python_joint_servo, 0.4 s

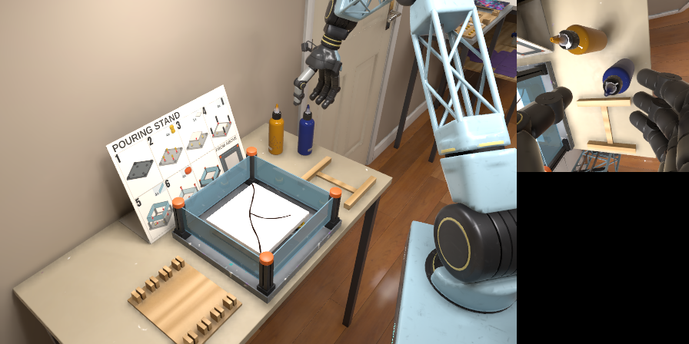R joints 58 42 -1 81 20 63 54, 532 -603 212, 23 21 -95, -51 -81 -30, 75, tips 0 -50 176, 30 48 178, 0 48 178, -30 48 178. Torso joints 551. Base. Camera 251 622 897, 27 -73 -62, -94 -35 0
arm.servo_j([1.009, 0.727, -0.012, 1.408, 0.358, 1.093, 0.947])
arm.gripper.move(0.075)
arm.move_thumb(0.000, -0.050, 0.176)
arm.move_index(0.030, 0.048, 0.178)
arm.move_middle(0.000, 0.048, 0.178)
arm.move_ring(-0.030, 0.048, 0.178)
torso.move(0.551)
base.move(0.000, 0.000, 0.000)

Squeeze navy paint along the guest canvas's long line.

arm.servo_j([1.012, 0.760, -0.095, 1.390, 0.576, 1.182, 1.552])
arm.gripper.move(0.076)
arm.move_index(0.030, 0.049, 0.178)
arm.move_middle(0.000, 0.049, 0.178)
arm.move_ring(-0.030, 0.049, 0.178)
torso.move(0.550)
